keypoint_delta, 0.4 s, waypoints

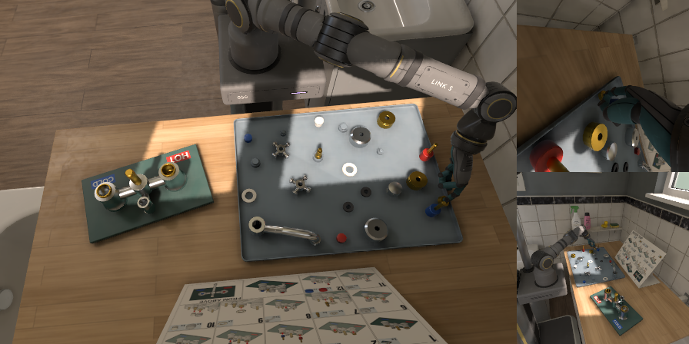R 392 728 304, -38 92 11, 20 20 -96, 0, tips 28 66 80, 24 91 102, 5 33 54. Base. Camera 1600, -3 91 41, 100 3 0

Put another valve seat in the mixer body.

R503501500t500500500i500500500m500500500 B500500500
